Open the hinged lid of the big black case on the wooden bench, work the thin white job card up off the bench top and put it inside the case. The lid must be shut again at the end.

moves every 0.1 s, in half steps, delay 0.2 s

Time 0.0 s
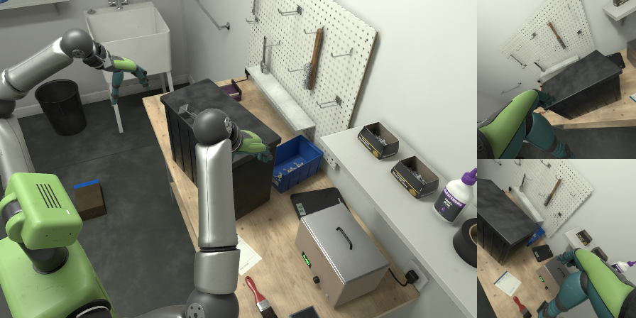C545 R506663403500600500568500573096t515488623i521606624m504606625r487607622l472604602e493663315 L423664478500600500432500427096t515512623i521394624m504394625r487393622l472396602e333660459

hold
Lt507496501i500497499m500499500
Lt537474501i501491496m500491499r500496499
Lt558443487i503475486m500478495r499487495l497496497
Lt552417467i505469479m500461482r497472485l494491493
Lt512410453i505470475m500464479r496469480l490484486
Lt487436463m500480487r496478484l491484485
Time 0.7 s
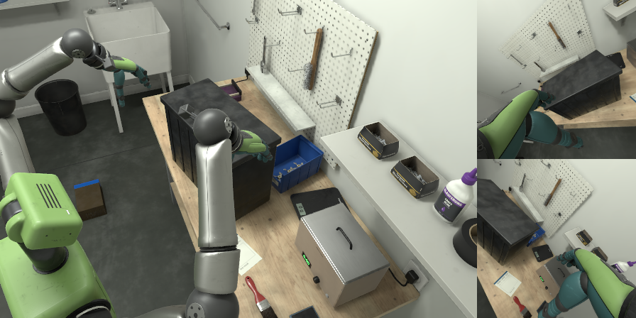C545 R506663403500600500568500573096t515488623i521606624m504606625r487607622l472604602e493663315 L423664478500600500432500427090t550490624i522386621m504384624r487388620l471395602e333660459

Li501496495m500493494r498491492l494492492
Lt487490496i500501501m501500499l497497496
Lt497498499i499519511m501511507r500504504l499500500
Lt501502501i497541511m501535514r502523513l501508504
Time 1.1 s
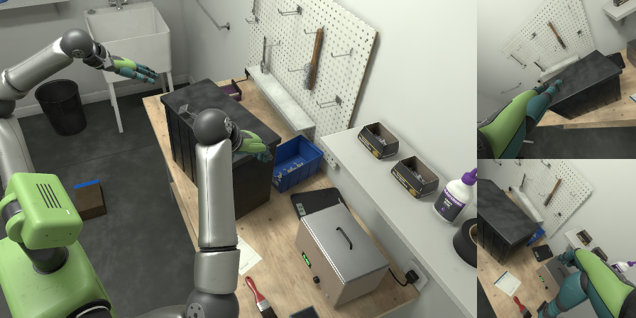C545 R506663403500600500568500573096t515488623i521606624m504606625r487607622l472604602e493663315 L423664478500600500432500427031t564401577i526359601m504350606r483358601l462382591e333660459

Lt502503503i497552502m500552509r503547512l504527508
Lt504505503i498539492m500550498r503551503l506542502
Lt504503501m500530494r502538494l505536496
Li500506496
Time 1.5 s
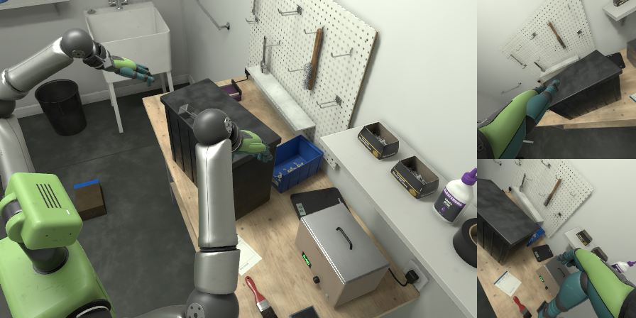C545 R506663403500600500568500573096t515488623i521606624m504606625r487607622l472604602e493663315 L423664478500600500432500427000t561401577i524400614m505384619r485382614l463393598e333660459

Lt501501500i500502499m500505498r500507497
Lt500501501r500503497l501504497
R494510505498498506500t500506501i500494501m500494500r500494500l500496502 L499502502501500498500
R485526513495494514500t500511501i500489501m500488500r500488500l500491504 L499504502502502497500l500502498
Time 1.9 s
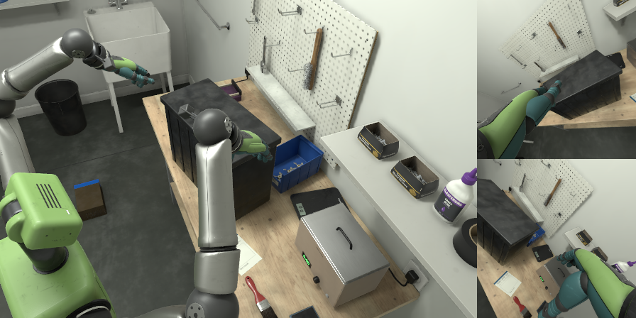C545 R506663403500600500568500573096t515488623i521606624m504606625r487607622l472604602e493663315 L423664478500600500432500427000t565404579i523419605m505414613r487420608l468429594e333660459

R475542523490492523500t500511501i500488501m500488500r500488500 L495506504503504492500
R466554527487490530500t500512500i500488500m500488500r500488500 L494508505507506488500
R462558526487490533500t500505501i500498500m500499500r500494500l501495502 L491514508509510485500
R460556522486492535500t501519500i500491500m500495500r500495500l501494503 L488518509512512481500
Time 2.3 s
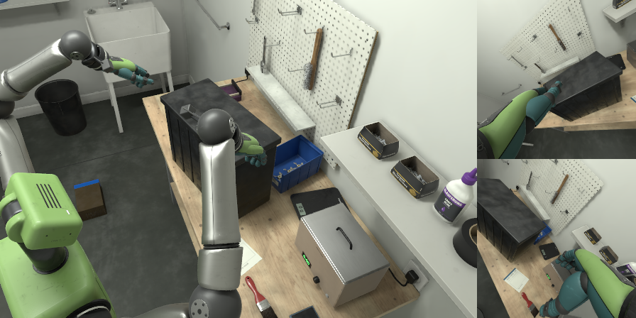C545 R501669406487599494564512576080t515499624i521594626m504595625r488595622l472596606e496666320 L422665479504600502430505429000t564404580i523419605m505416611r487421606l469431591e329663461

R458550518486492535500t500503500i500497500m500496500 L485522509514512475500
R457546517486490535500t500511500i500494500r500498500 L483524512515514474500
R457544513483492535500t501523496i500486499m500490499 L483526515516516472500
R460540510483492535500t500496500i500501500m500499500e511522529 L485526513516516472500
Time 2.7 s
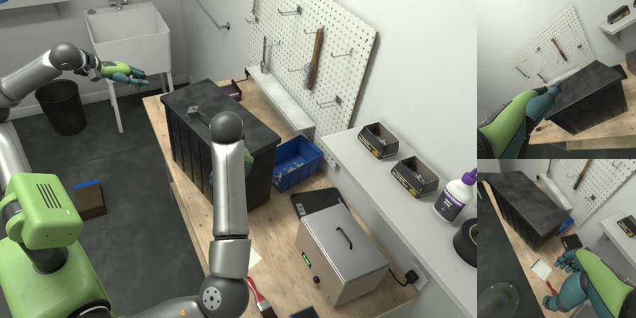C545 R492680410466593484554533578061t516512625i521586626m504590625r488589622l473591608e498671325 L421668481518598510427520435000t564404580i523419605m505416611r487421606l469431591e321671464

R460536507483492535500 L483526512516516472500
R458534503482494534500i500509500 L483526512516516472500
R459530501483494532500m500502500 L486528515516516472500
R460526500483494532500 L485528513516514472500
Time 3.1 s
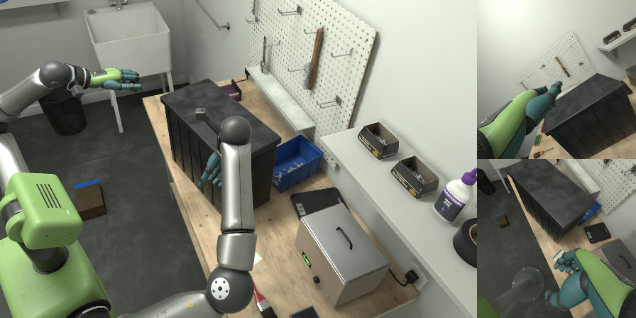C545 R482688412444578470537555575055t516514625i521584626m504585625r488588622l473590609e501676332 L418673484540590518426544448000t564404580i523419605m505416611r487421606l469431591e311691470

R461522498480494533500 L485528513516514472500
R462520496480494533500 L485528513516516472500
R462518496480494533500e508528519 L486528515516516472500
R464516495480494533500e507528518 L486528515516516472500
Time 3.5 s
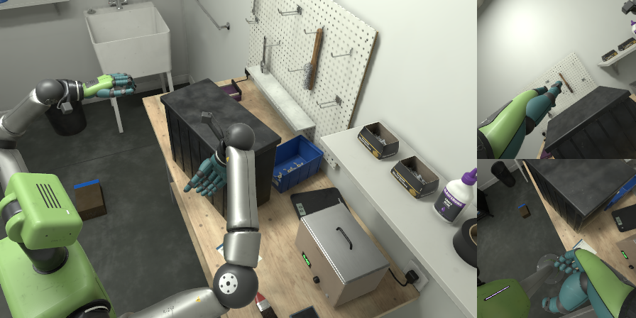C545 R472693411429556458517572567065t515507625i521587625m504587625r488588622l473590609e504683337 L415679487561576524433565464000t564404580i523419605m505416611r487421606l469431591e306715473

R466514494478494531500e508530516 L492526514515514471500
R468512493478494531500 L500524513513512470500
R469508494478496531500 L510522510513512470500e503570480
R472506494478496531500 L518520509512510469500
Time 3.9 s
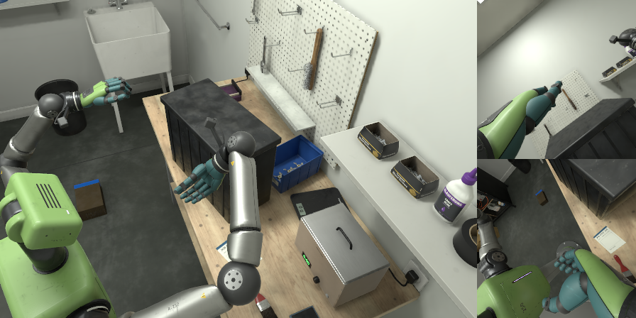C545 R464696410421530447495584555065t515507625i521587625m504587625r488588622l473590609e506690341 L413684490578557524446582480000t564404580i523419605m505416611r487421606l469431591e306740472

R472506494477494530500 L527516508510508467500
R475504493477494530500 L535514504510508467500
R476502495477494530500e504532511 L541512506508506470500
R478500496477494530500e504530511 L545510507504502475500
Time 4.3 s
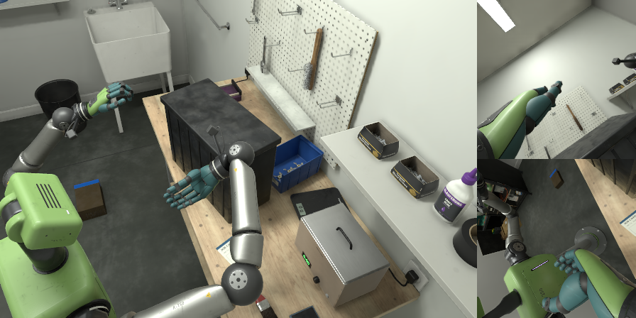C545 R457696408420498441470588537065t515507625i521587625m504587625r488588622l473590609e508700345 L418687493592532521469595493000t564404580i523419605m505416611r487421606l469431591e308755467

R481500498477494530500e504534511 L548508507501500486500
R486500499477494530500e504536508 L551508509500500497500
R488500499475494529500 L554506511497498508500
R489498501475494529500 L556504513492496517500
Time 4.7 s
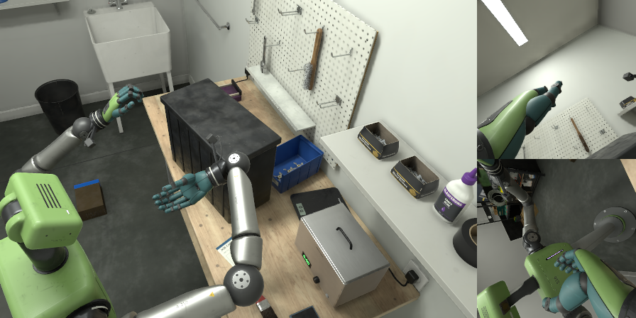C545 R453695407425472440451585522065t515507625i521587625m504587625r488588622l473590609e509705346 L427689494596517520484599496000t564404580i523419605m505416611r487421606l469431591e312756470

R490498503477494530500 L559504515490494525500
R493498502477494530500 L559504518490492530500
R496498505475492529500e500534507 L559502518490490533500
R498498509475492529500e498530509 L561504519489492534500
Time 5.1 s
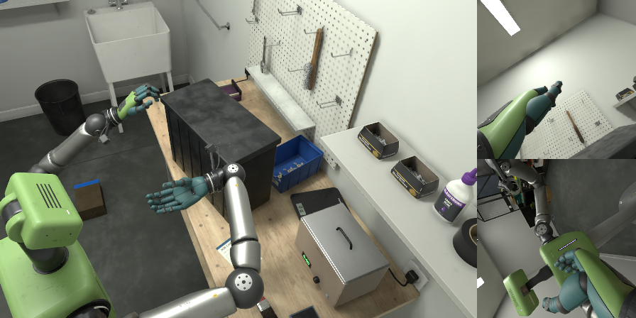C545 R451694407437446444433574504065t515507625i521587625m504587625r488588622l473590609e509714348 L440690497593529522472596491000t564404580i523419605m505416611r487421606l469431591e324756477

R500500510475492529500e498534509 L561504519489492534500
R503500512475492529500e497538508 L559504518489492534500
R506500515475492529500e497538508 L562504518489492534500
R508502516476492527500e495536506 L562504518489492534500
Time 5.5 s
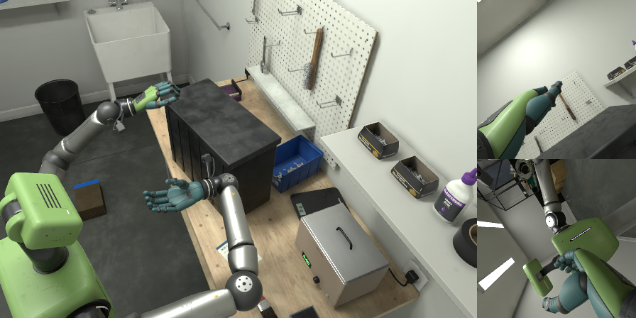C545 R451692409455424453418556487065t515507625i521587625m504587625r488588622l473590609e509721350 L453692501581553524451585481000t564404580i523419605m505416611r487421606l469431591e340746486

R509504517475492529500e495538506 L562504518489490534500
R511504521477492530500e492538507 L562504518490490533500
R513504523478492529500e491536508 L565506517490490530500
R515506524475492529500e492536507 L567508518488490529500
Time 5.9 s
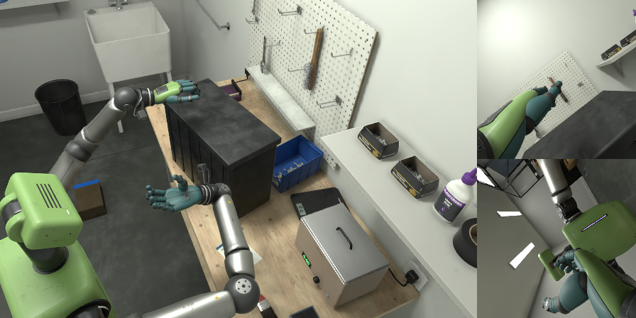C545 R453692413477408467409533473065t515507625i521587625m504587625r488588622l473590609e508730352 L466694505563574523432567470000t564404580i523419605m505416611r487421606l469431591e361737490

R518508526475492529500 L569510518490488525500
R518510529477492530500 L577514519494484521500
R518512532477492530500 L583518521495480516500
R520514530478492529500e488532506 L585518520494478511500
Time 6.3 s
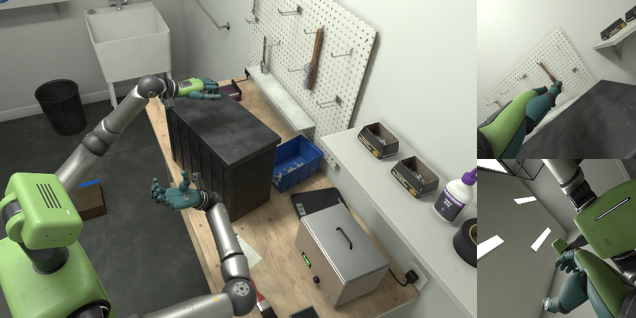C545 R458693419499401484407506464065t515507625i521587625m504587625r488588622l473590609e506738353 L480696509543588520422547459000t564404580i523419605m505416611r487421606l469431591e380726488

R520516533478490529500e488528506 L590520521495476506500
R522518534477490530500e487532507 L593524524498476503500
R522520534477492530500e486534505 L589528523500476503500
R520522536477492530500e485534503 L581532519500478503500
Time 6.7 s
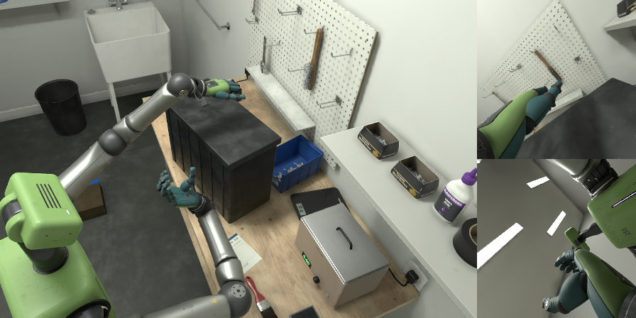C545 R463696427522403502411479459065t515507625i521587625m504587625r488588622l473590609e503745355 L498700514530593521425537445000t564404580i523419605m505416611r487421606l469431591e399717480

R520526536478492531500e484534505 L566536516500482500500
R521528539478492531500 L553542516500486500500
R521530539477492530500 L540546513500490500500
R519532537477492530500 L528544509501494498500
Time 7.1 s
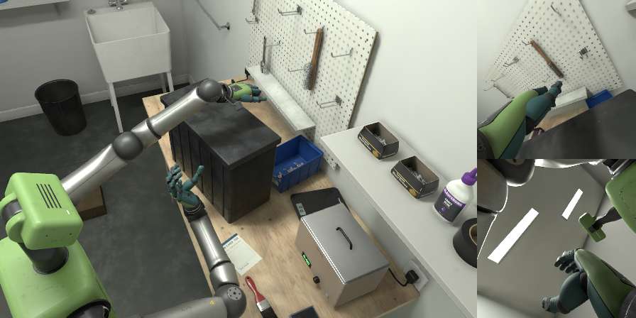C545 R469701436544412520422452459065t515507625i521587625m504587625r488588622l473590609e500753357 L515706518524594525434534433000t564404580i523419605m505416611r487421606l469431591e415710468

R518534536478492531500e482530504 L517540508
R516538538480492533500e481528505 L508536506
R516540535478494531500e479528504 L505528504
R513542533478494531500e480530503 L503518502
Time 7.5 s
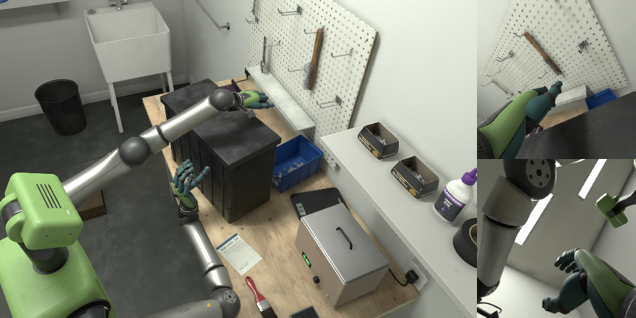C545 R474709445561429537439429465065t515507625i521587625m504587625r488588622l473590609e496760357 L522716520522594526438534430000t564404580i523419605m505416611r487421606l469431591e421711463

R510542530480494530500e480528503
R508538526483496525500 L500504500
R505526516489498517500
R502510507
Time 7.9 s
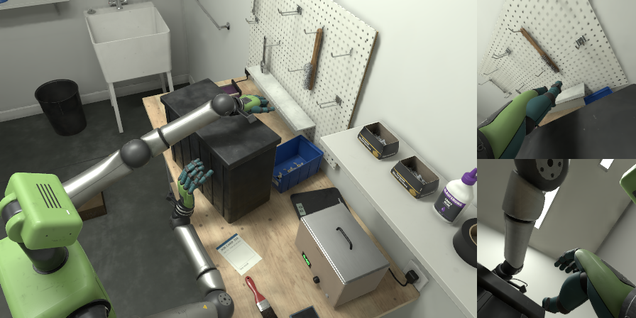C545 R477719453573452549459412475065t515507625i521587625m504587625r488588622l473590609e491766358 L523720521523594526438534430000t564404580i523419605m505416611r487421606l469431591e421713463

hold
hold
R500502500499500502500
R499514504494498508500
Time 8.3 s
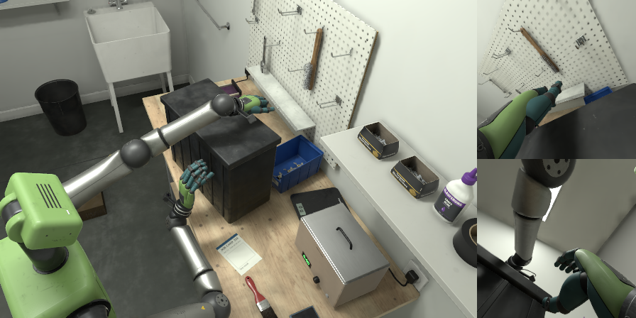C545 R478723456576460552467408479065t515507625i521587625m504587625r488588622l473590609e489769359 L522720521523594526438534430000t564404580i523419605m505416611r487421606l469431591e421714464

R499526512489498514500
R499538517485498523500
R501548521482496529500e478524503 L500502500
R500550523482496529500e479520504 L500508500
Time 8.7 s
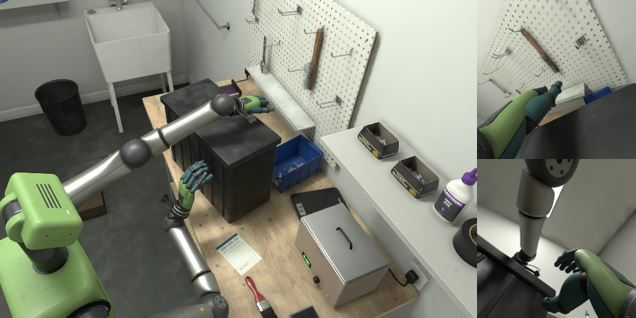C545 R478727457578470555474405484065t515507625i521587625m504587625r488588622l473590609e488771358 L523720521523594526438534430000t564404580i523419605m505416611r487421606l469431591e421714464

R503548522482496527500 L500518500
R515538524487498520500 L497528500
R523526523493500510500 L497532500
R524514521498500503500 L497532500
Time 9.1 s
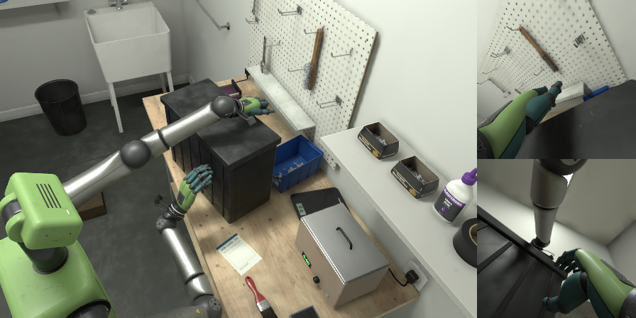C545 R479739463580494560495400497065t515507625i521587625m504587625r488588622l473590609e483776359 L522723521523594526438534430000t564404580i523419605m505416611r487421606l469431591e421715464

R522506517 L497540500
R519502515 L499546502494498501500
R517498513 L499552502l500505502
R516498512 L499554504
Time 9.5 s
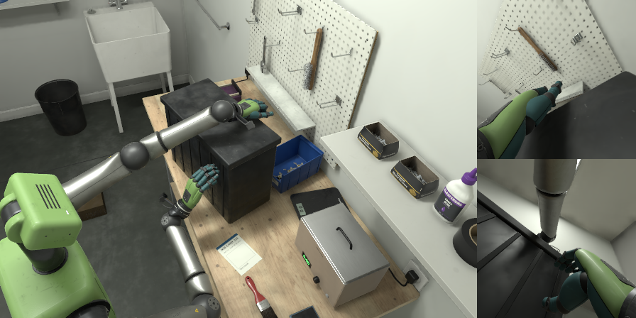C545 R484741467580497560498400498065t515507625i521587625m504587625r488588622l473590609e482776360 L522725520523593529437537431000t564404580i523419605m505416611r487421606l468427589e419719466

R513498513 L499558504l501508504
R513496513 Ll501509504
R517494513t501500500e508486506 Ll502511504
R520492513t502502500 Ll502512504
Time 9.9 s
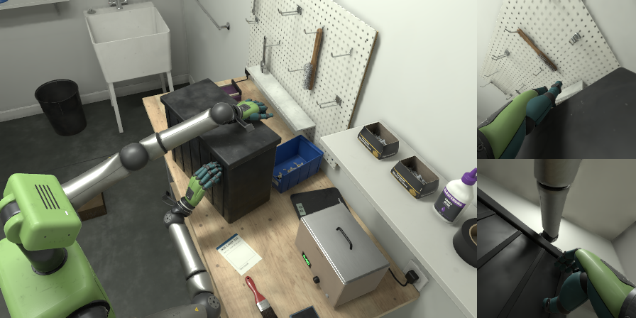C545 R486740468580498560498400498067t514505625i521587625m504587625r488588622l473590609e482775361 L521725519522592531437538433000t564404580i523419605m505416611r487421606l467424589e418720467

R519488512t503504500 Ll502514504
R517488511t504505500i500499500 Ll502515503
R515490509t503514501i500495500m500497500 Ll503516502
Rt503522500i500491500m500495500 Ll503517501
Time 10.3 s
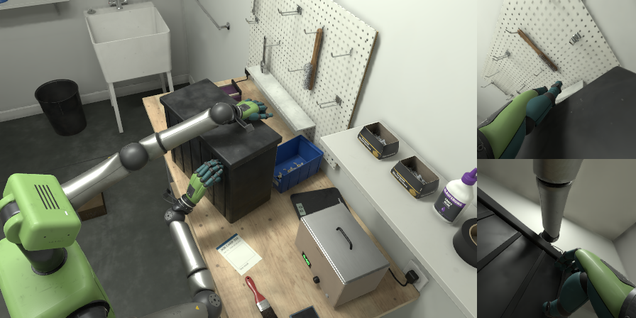C545 R487738469580498560499400499071t512501624i521586625m504587625r488588622l473590609e483773362 L521725520522592532437538433000t564404580i523419605m505416611r487421606l467424591e418720467

Rt503522500i500493500 Ll503518501
R514500508t503516500i500498500m500499500 Ll503518500
Rt503508500i500503500m500501500 Ll504519500
Rt502504500i500505500m500502500 Ll504519499
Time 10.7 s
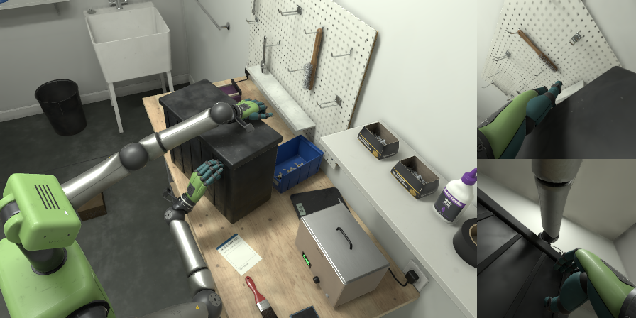C545 R487737469580499560499400499055t513511624i521578625m504583625r488588622l473590609e483773362 L521725520522592532436538433000t564404580i523419605m505416611r487421606l466425592e418720467

R515496509t503497501i500509501m500507500r500504501l499504499 L505554504l504518499
R515492509t503486501i500518501m500515501r500513501l500508497 L506548502l503518498
R515490509t504483500i500520500m500520500r500517500l499513494 L504542501l503515499
R513488510502500497500t504480498i500516498m500518499r500517499l500511495 L503534502
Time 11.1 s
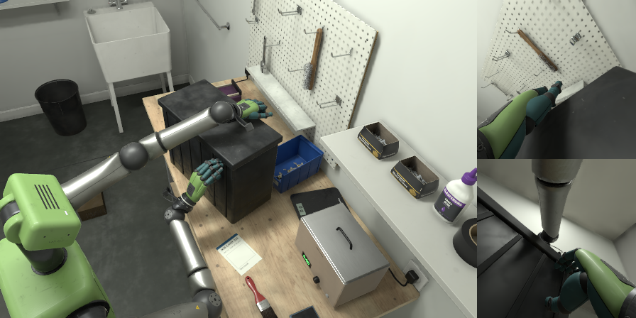C545 R487736469580498560499400499064t511508625i520587627m504587625r487590623l472592608e484772362 L521725520521593531436537433000t564404580i523419605m505416611r487421606l469434589e419719466

R508480509t503483496i501518496m500520498r500516497l500508496 L502526504l502507503
R505478506t503486496i501520494m500522498r500517496l500504498 L500522503l501504504
Rt502491497i501520494m501523498r501518495 Ll500501505
R504494505i501508497m501512498r500505499 Ll499498504
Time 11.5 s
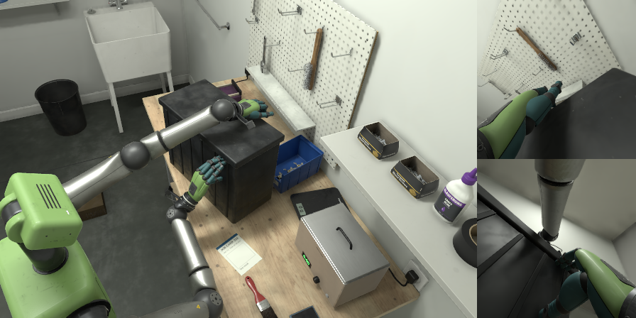C545 R488734470580497560498400498096t514483621i521605624m503604625r487606622l472604603e484772363 L521724520521594528436535431000t564404580i523419605m505416611r487421606l471444586e419718466

Rt503502500r500497501 Ll499494507
Rt503504501i501501499m501504498r500495502 Ll499494506
Rt504506502i500499500m501503499r500496501 Ll499491508
Rt504507503i500499500m501502499 Ll499491506
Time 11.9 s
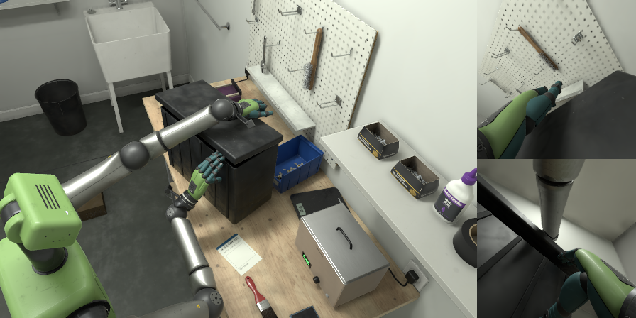C545 R488734470580497560498400498096t514481620i521611622m504611625r487610621l472604602e484771363 L521724520521594528437535430000t564404580i523419605m505416611r487421606l470444586e419718466

Rt503508503i500498501 L504528505l499489508
Rt503510503i500497501m501502499
Rt502511503i500497501 Ll499492506
Rt502510503i500498501 Ll499494505
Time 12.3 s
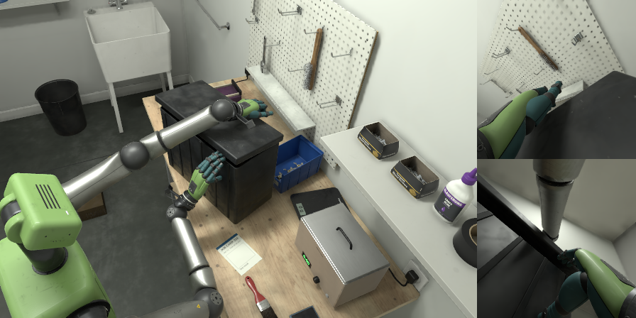C545 R489734470580497560498400498096t516485622i521609623m504608625r488607621l472604602e484771363 L521724520522593528438536430000t564404580i523419605m505416611r487421606l469435590e419718466

Rt501507502m500503499 Ll499495505
R503498502t500504501
Rt499501500
Rt499498499m499504500 Ll500498503
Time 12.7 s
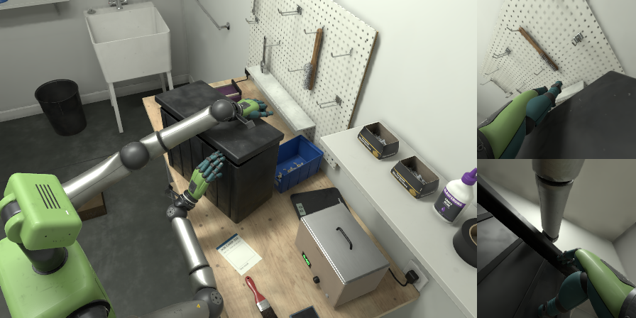C545 R489733470580497560498400498096t518495625i521606624m505606625r488607621l472604602e484771363 L521724520522593529438536430000t564404580i523419605m505416611r487421606l468429593e419718466

Rt499497499
Rt498496499 Ll500499502
Rt498495499 Ll500501502
Rt499495499 Ll501502502
Ll501503501
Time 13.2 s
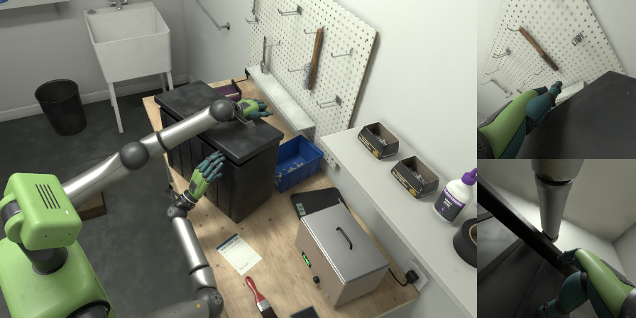C545 R489733470580496560497400498096t517493624i521606624m504607625r488607621l472604602e484771363 L521724520522593529438536430000t564404580i523419605m505416611r487421606l467427594e419719466

Rt500498500
Ll501504501
Ll501505500
hold
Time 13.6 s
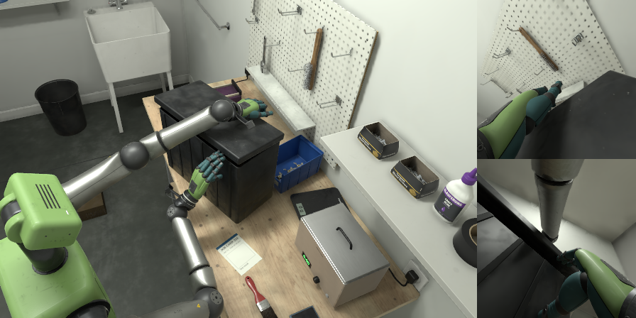C545 R489733470580496560497400498096t515488623i521606624m504607625r488607621l472604602e484771363 L521724520522593529438536431000t564404580i523419605m505416611r487421606l468428593e419719466

Rm500503500 Ll501506499
R507500498498500503500 L502520501l501506499
R510498493495498506500 L500510500494500501500l501507499
R517496488493496510500 L498486496l501507499
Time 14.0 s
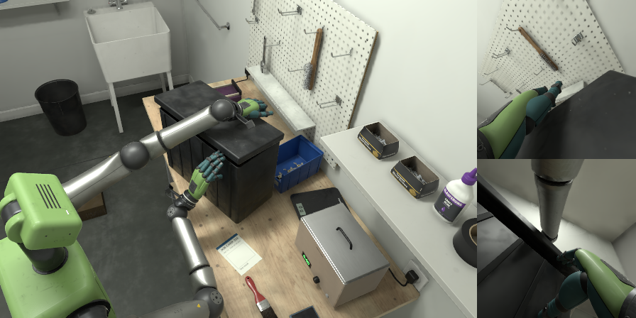C545 R489733470580496560497400498096t515487623i521606624m504607625r488607621l472604602e484771363 L521724520522593529438536431000t564404580i523419605m505416611r487421606l468428592e419719466

R517494485491496511500m500503499 L495460494498498499500l501507499
R514492485491496511500 L487430490502500497500l500501500
R511492489491498511500 L477416487502502497500l499497500
R509494492491498511500e510494493 L462412481502504497500e469470524
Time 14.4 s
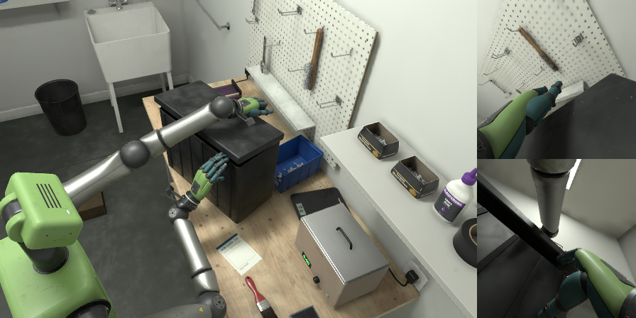C545 R491733468579504562503400503096t515487623i521606624m504606626r488607621l472604602e486772359 L521720520521594528437535430000t564404580i523419605m505416611r487421606l469435591e420716465

R508494493491500511500 L448418473502506497500l499497500
Rm499503499 L436424468502508494500
R503498500 L428428465503508492500
L426430466505508494500
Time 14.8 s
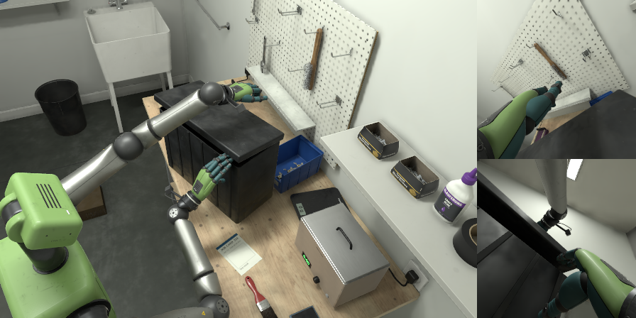C545 R493732466577514562511401509096t515487623i521606624m505607625r488607621l472604602e488771357 L513702515524592529436538433000t564404580i523419605m505416611r487421606l468432591e413710470

L425430463505510494500
R502492501499500502500m499503499 L425430463502510494500
R502482501498500503500 L424428464502510494500
R502462501496500505500m499503499 L424430464505510494500e455478519
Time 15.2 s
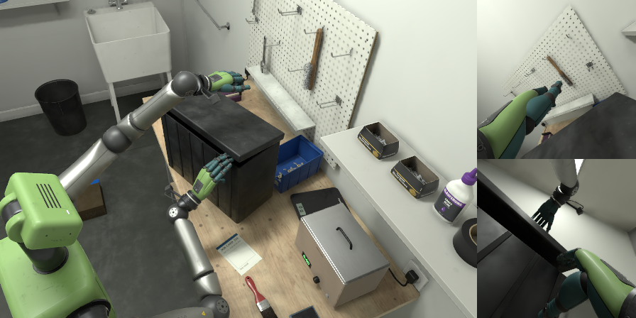C545 R494732466577515562512401509096t515487623i521606624m504606625r488607621l472604602e488771357 L497686507532590531434545439000t564404580i523419605m505416611r487421606l468432591e402710478

R502444501494500508500 L427438464505508494500e457480517
R506426505491500511500 L427460467506506492500e455498519
R511414511490500513500 L430488469507504490500e450520522
R520410520491500511500m499503500 L430524474509500489500
